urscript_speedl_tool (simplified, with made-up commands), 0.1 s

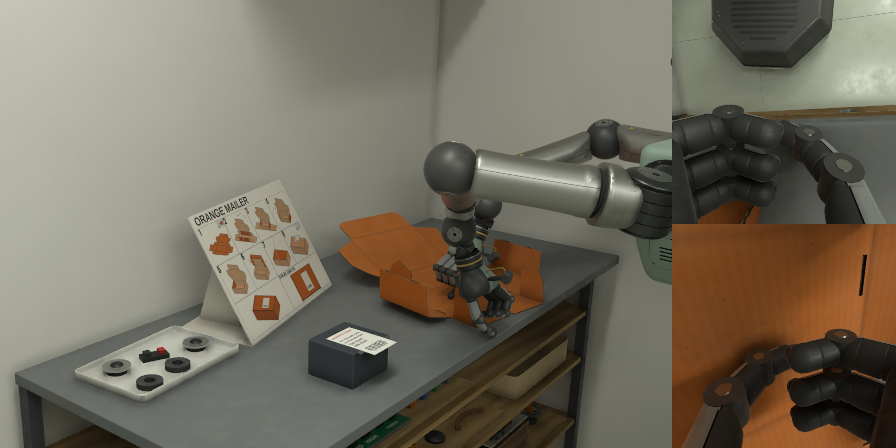R 299 704 1924, -34 90 -26, -70 -43 -57, 0, tips 0 1 144, 23 11 108, 0 11 108, -23 11 108. L 355 701 1694, 35 93 -10, -71 19 -68, 0, tips 0 0 145, 23 -11 109, 0 -11 108, -23 -11 109. Base. Camera 721, 1 27 96, 100 -2 0

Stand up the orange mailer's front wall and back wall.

right: speedl(in_tool([0.000, 0.000, 0.000, 0.00, 0.00, 0.00]), a=5)
right: rq_move(221)
right: set_thumb([0.000, 0.000, 0.000])
right: set_index([0.000, 0.000, 0.000])
right: set_middle([0.000, 0.000, 0.000])
right: set_ring([0.000, 0.000, 0.000])
left: speedl(in_tool([0.000, 0.000, 0.000, 0.00, 0.00, 0.00]), a=5)
left: rq_move(255)
left: set_thumb([0.000, 0.000, 0.000])
left: set_index([0.000, 0.000, 0.000])
left: set_middle([0.000, 0.000, 0.000])
left: set_ring([0.000, 0.000, 0.000])
set_base([0.000, 0.000, 0.00])
